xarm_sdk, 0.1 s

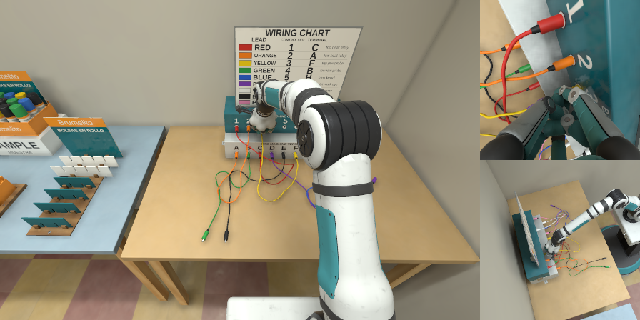R 769 99 978, 38 0 -93, 28 -95 12, 16, tips 0 24 104, 3 -6 146, -1 11 146, 4 -11 124, 23 9 79. Base. Head 0 45. Camera 21 187 1557, 71 0 -71, 0 -100 0
arm.set_servo_cartesian([768.8, 99.2, 978.1, 172.8, -21.0, 18.9])
arm.set_gripper_position(86)
arm.move_thumb(0.0, 24.5, 104.1)
arm.move_index(3.1, -6.4, 145.5)
arm.move_middle(-1.2, 11.5, 146.0)
arm.move_ring(3.8, -11.4, 124.3)
arm.move_little(23.4, 9.5, 78.9)
base.move(0.0, 0.0, 0.0)
head.move(0.1, 45.0)

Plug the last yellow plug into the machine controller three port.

arm.set_servo_cartesian([773.8, 99.2, 978.9, 172.7, -21.5, 19.0])
arm.set_gripper_position(145)
arm.move_thumb(0.0, 27.6, 98.4)
arm.move_index(4.9, 2.6, 145.1)
arm.move_middle(13.3, 10.0, 149.6)
arm.move_ring(12.0, -16.9, 112.7)
arm.move_little(21.1, 6.9, 91.7)
